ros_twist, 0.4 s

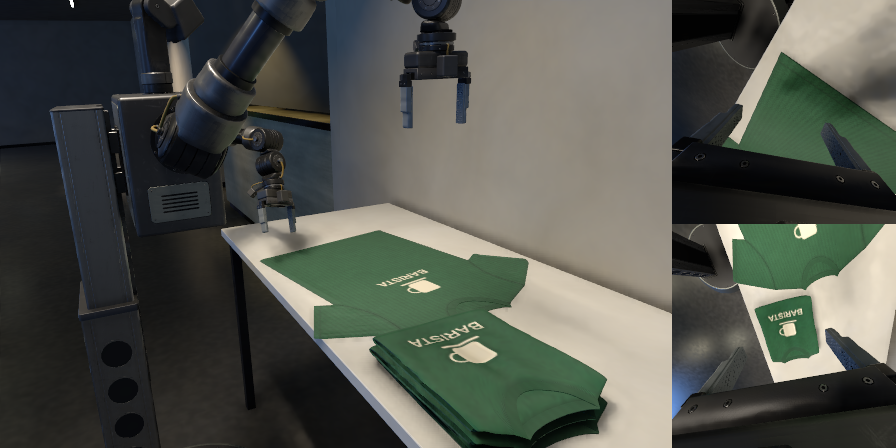R 497 -394 471, 0 1 -100, 100 0 0, 110. L 385 268 106, -6 -40 -91, 88 41 -24, 110. Base. Camera -78 -1207 555, 39 88 -28, 91 -42 -4

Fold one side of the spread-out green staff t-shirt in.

right_twist: {linear: {x: 0.000, y: 0.000, z: 0.000}, angular: {x: 0.00, y: 0.00, z: 0.00}}
right_gripper: {position: 0.110}
left_twist: {linear: {x: 0.033, y: -0.012, z: 0.003}, angular: {x: 0.37, y: -0.13, z: -0.37}}
left_gripper: {position: 0.110}
cmd_vel: {linear: {x: 0.000, y: 0.000}, angular: {z: 0.000}}
